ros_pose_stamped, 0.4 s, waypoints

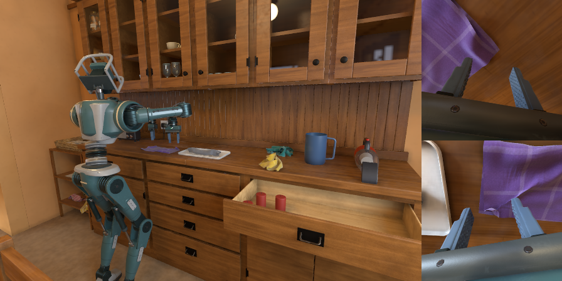R 473 -171 259, 0 0 -100, -30 95 0, 56. L 519 85 260, 0 -1 -100, 83 56 0, 56. Base. Camera -851 -1266 599, 85 50 -20, 50 -87 -3
right_pose: {position: {x: 0.4733, y: -0.1705, z: 0.2592}, orientation: {x: -0.153, y: 0.988, z: 0.000, w: 0.001}}
right_gripper: {position: 0.0563}
left_pose: {position: {x: 0.5186, y: 0.0852, z: 0.2599}, orientation: {x: 0.468, y: 0.884, z: -0.002, w: 0.003}}
left_gripper: {position: 0.0556}
base: {forward: 0.0000, left: 0.0000, turn_left: 0.000}

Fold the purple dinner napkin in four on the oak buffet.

right_pose: {position: {x: 0.4451, y: -0.1562, z: 0.2625}, orientation: {x: -0.118, y: 0.993, z: -0.001, w: 0.002}}
left_pose: {position: {x: 0.5197, y: 0.0710, z: 0.2627}, orientation: {x: 0.652, y: 0.758, z: -0.002, w: 0.006}}
base: {forward: 0.0000, left: -0.0001, turn_left: 0.000}
